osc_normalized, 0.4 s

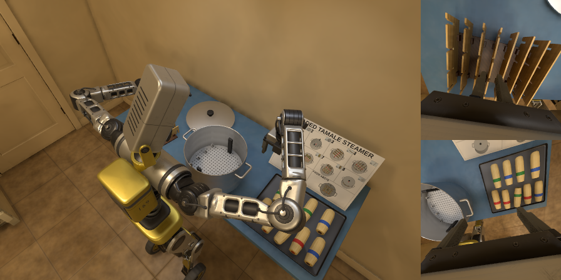R 377 -338 353, 0 0 -100, 0 -100 0, 110. L 339 446 105, 0 0 -100, -17 -98 0, 22. Base. Camera -181 -513 1109, 47 43 -77, 66 -75 -2

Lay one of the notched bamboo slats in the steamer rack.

[0.000, 0.000, 0.000, 0.000, 0.000, 0.000, -1.00, 0.000, 0.002, -0.036, -0.006, 0.006, 0.004, 0.60, 0.000, 0.000, 0.000]
